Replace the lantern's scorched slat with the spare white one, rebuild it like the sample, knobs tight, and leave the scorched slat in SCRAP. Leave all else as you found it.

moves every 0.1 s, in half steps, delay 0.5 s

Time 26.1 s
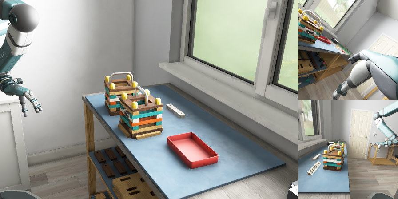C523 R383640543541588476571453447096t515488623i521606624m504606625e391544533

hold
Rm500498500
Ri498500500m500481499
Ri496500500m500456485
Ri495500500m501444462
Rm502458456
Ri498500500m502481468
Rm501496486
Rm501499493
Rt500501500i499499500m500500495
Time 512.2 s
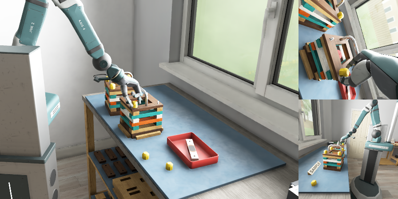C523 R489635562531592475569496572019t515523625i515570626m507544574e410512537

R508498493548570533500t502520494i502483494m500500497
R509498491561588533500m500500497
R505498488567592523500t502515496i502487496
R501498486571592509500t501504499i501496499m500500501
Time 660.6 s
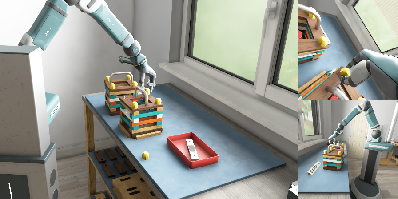C523 R502635601505598480568511573014t515526624i515565626m507543571e426522553

R499500487551586513500t500496500i499503500
R499498498510518501500t501494500i500505500m500500502
R499498507466444491500
R500498512446406481500i500504500
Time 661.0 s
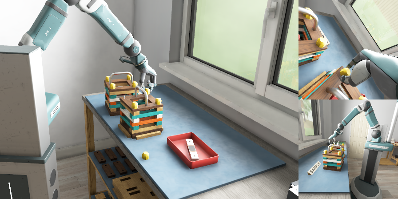C523 R502635601494599490582511557011t515527624i515563625m507544573e427522553

R495500512449398473500t500507500i500496500
R490500510455400463500t500512500i500496500
R488500507464414463500
R497500504493482492500t500501500i500499500
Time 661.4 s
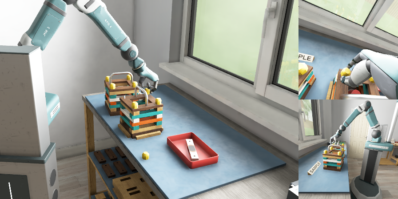C523 R502635601486596523598511514015t514525624i515566625m507544574e426521550

R508500498523558526500t500506498i501491498m500500499
R512500493541594537500t501514495i502484495m500500497
R510500490548602533500t502515496i502486496m500500498
R504500486555602522500t501505499i501497499m500500501
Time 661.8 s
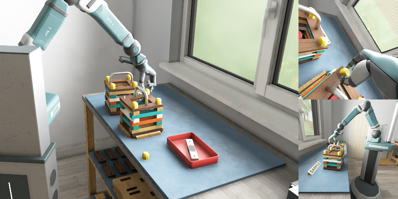C523 R502635601505598481568511573014t515526624i515566625m507544574e426522553

R501500486551586513500t501499501i500504501
R501500497511518503500t501497501i500506501
R502498508466444491500t501496500i499506500
R500498512446406481500
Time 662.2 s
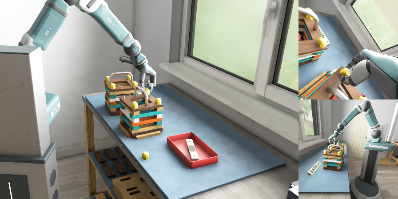C523 R502635601494599490581511557012t514526625i515563625m507544573e426522553

R495498512447398474500t501509499i500494499
R490498510455398463500t500508500i500491500
R488502507464414463500t500507500i500490500
R496500502493484492500t500506498i500498499
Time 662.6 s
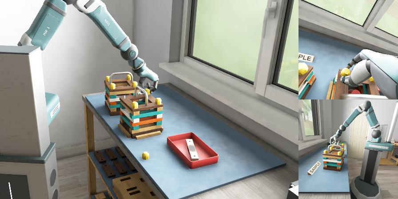C523 R502635601486596523598511514015t514525625i516567626m507544574e426521550

R507500496523558526500t501513496i502491496m500500497
R511502492541594537500t501512496
R509500491548602533500t501507498i501495498m500500498
R503500489554600523500t501502500i500499501m500500501
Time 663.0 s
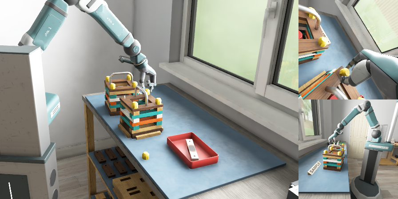C523 R502635601505598480568511573014t515526625i515566625m507544574e426521553

R502502487551586513500t501499500i499502501m500500502
R501500497510518501500t501497501i499504501m500500502
R501498506466444491500t501496500i500505500
R500498512446406481500i500503500
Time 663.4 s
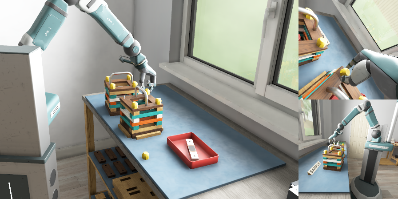C523 R502635601493599490582511557012t514527624i516564625m507544572e426522553

R495498512449398473500t501508500i501494500m499500501
R490500510455398463500t501507500i500494500
R488502507464414463500t501507500i500493500
R499500503493484492500t500503499i500497499
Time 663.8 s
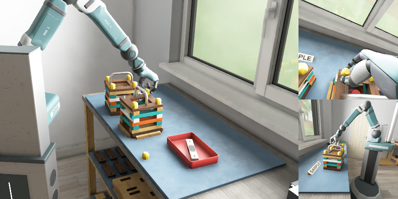C523 R502635601486596523598511514015t514525625i515567626m507544573e426521551

R508500498523558526500t500511497i501489497m500500499
R510500492541594537500t500517495i502484495m500500497
R508500489548602533500t501511497i501491497m500500498
R503500489554602523500t502503500i500498500m500500501
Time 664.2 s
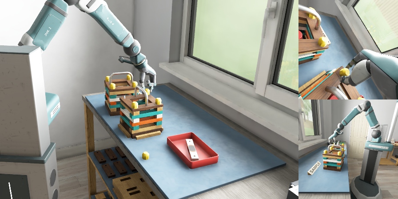C523 R502635601506598480568511573014t515526625i516566626m506544574e426521553

R500502488551586513500t503498501i500503501
R501500497510518501500t503496500i500505500
R501498506466444491500t502495500i500506500
R500498512447408483500
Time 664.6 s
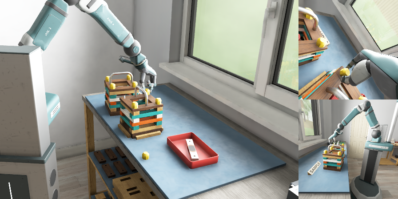C523 R502635601494599490582511557012t513527625i515563625m506544573e426522553

R495498512449400473500t500499500
R490498510455398463500
R486502508459406459500t500502500
R491502505476442472500
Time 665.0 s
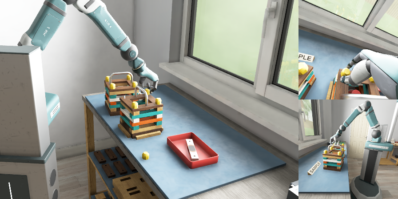C523 R502635601486596523598511514015t514525625i515566626m506544574e426521551

R496500502492480489500t500501499i500500499
Rt500501499
hold
Rt500506500i500495500
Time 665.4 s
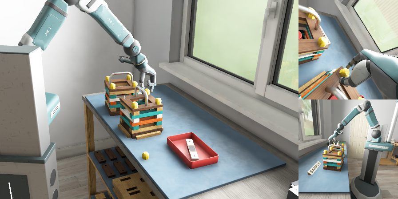C523 R502635602505598481568511573020t515522625i515570626m506544574e426521553

Rt500510500i500490500
R502500499503508505500t500505500i500492500
R506500499516542521500t500504499i500499499
R511500496532578537500t501511496i501493497m500500497
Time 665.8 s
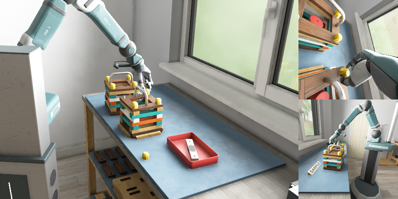C523 R502635602524594474548512587018t515523624i515570625m506544574e424521553

R511500492542596539500t503519494i503486495
R508500489549600530500t503515496i502489497m500500498
R505500488554600520500t501504500i500497500m500500501
R502500487551586513500t501498501i499502501m500500502
